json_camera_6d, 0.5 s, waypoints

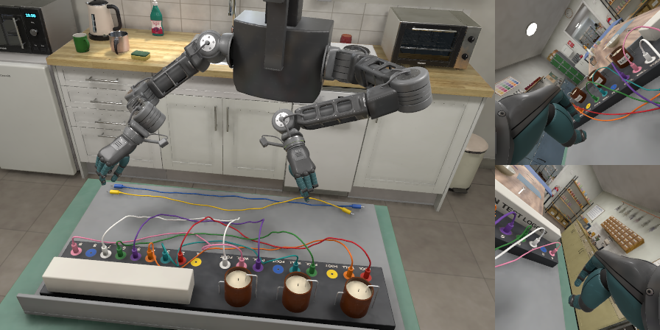R -413 43 1189, -39 78 49, -55 23 -80, 10, tips 15 29 124, 16 65 126, 7 43 74, -10 40 66. L 166 87 1151, 26 91 32, -13 -29 95, 10, tips 15 -29 125, 15 -64 126, 6 -44 74, -10 -40 66. Base. Camera 899, 3 -81 -59
{"right": {"position": [-0.413, 0.043, 1.189], "rotation": [0.736, 0.583, -0.343, -0.554, 0.228, -0.801], "gripper": 0.010, "thumb": [0.015, 0.029, 0.124], "index": [0.016, 0.065, 0.126], "middle": [0.007, 0.043, 0.074], "ring": [-0.010, 0.040, 0.066]}, "left": {"position": [0.166, 0.087, 1.151], "rotation": [-0.957, 0.287, -0.042, -0.130, -0.295, 0.947], "gripper": 0.010, "thumb": [0.015, -0.029, 0.125], "index": [0.015, -0.064, 0.126], "middle": [0.006, -0.044, 0.074], "ring": [-0.010, -0.040, 0.066]}, "base": [0.000, 0.000, 0.000]}

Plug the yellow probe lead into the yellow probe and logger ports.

{"right": {"position": [-0.429, 0.056, 1.291], "rotation": [0.682, 0.713, 0.162, -0.252, 0.437, -0.863], "gripper": 0.010, "thumb": [0.015, 0.030, 0.124], "index": [0.015, 0.065, 0.126], "middle": [0.007, 0.043, 0.074], "ring": [-0.010, 0.040, 0.065]}, "left": {"position": [0.279, 0.108, 1.253], "rotation": [-0.763, 0.427, 0.485, 0.336, -0.379, 0.862], "gripper": 0.010, "thumb": [0.015, -0.030, 0.125], "index": [0.015, -0.063, 0.125], "middle": [0.006, -0.044, 0.073], "ring": [-0.010, -0.040, 0.066]}, "base": [0.000, 0.000, 0.000]}
